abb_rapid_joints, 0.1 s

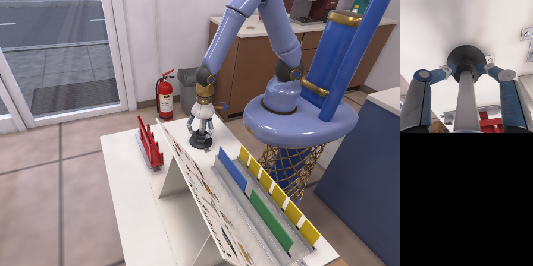R joints 15 27 12 127 -11 27 -41, 420 -27 53, 0 0 -100, 69 73 0, 44, tips 0 -30 146, 26 15 147, -26 14 146. Torso joints 514. Base. Camera 771 654 658, -35 -70 -62, -91 41 5
MoveAbsJ [14.6,27.2,11.6,127.0,-11.4,26.6,-40.7], vmax, fine, tool0;
g_MoveTo 43.5;
Set_thumb [0.0,-29.7,146.4];
Set_index [26.5,14.8,146.7];
Set_middle [-25.9,13.8,146.2];
Set_torso [513.9];
Set_base [0.0,0.0,0.0];

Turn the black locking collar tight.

MoveAbsJ [7.6,26.5,3.9,127.0,-3.7,26.3,-17.5], vmax, fine, tool0;
g_MoveTo 28.8;
Set_thumb [0.0,-15.9,141.3];
Set_index [8.1,5.5,139.1];
Set_middle [-9.2,5.5,138.9];
Set_base [0.1,0.0,0.0];
